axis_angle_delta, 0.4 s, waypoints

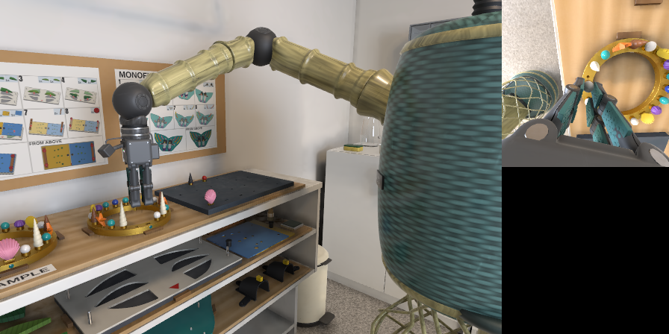R 745 -22 922, 0 0 -100, 64 -77 0, 16. Base. Camera 332 661 1162, 19 -96 -21, -98 -20 0

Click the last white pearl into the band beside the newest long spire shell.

position: 0.0 0.0 -1.5; rotation: 0.70 -0.71 0.01 0.4; gripper: 0.0
base: 0.0 0.0 0.0
